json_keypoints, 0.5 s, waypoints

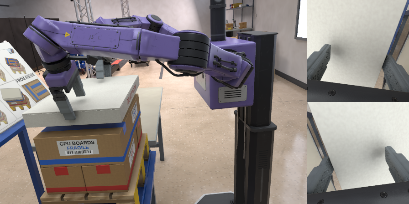R 539 36 362, 4 35 -93, 10 93 36, 94. L 571 358 361, -4 -36 -93, 10 93 -36, 94. Base. Camera 345 1020 565, 0 -95 -32, -100 3 -9
{"right": {"points": [534.1, -6.0, 474.5, 533.1, -16.5, 342.0, 544.3, 89.4, 382.6]}, "left": {"points": [576.2, 400.9, 473.0, 577.0, 411.1, 340.5, 565.9, 305.2, 381.4]}, "base": [0.0, 0.0, 0.000]}

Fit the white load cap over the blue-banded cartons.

{"right": {"points": [531.4, 0.7, 448.3, 530.5, -4.6, 315.6, 541.6, 99.7, 360.3]}, "left": {"points": [576.3, 399.7, 447.5, 577.0, 405.6, 314.8, 565.0, 301.2, 359.0]}, "base": [0.1, 0.0, 0.000]}
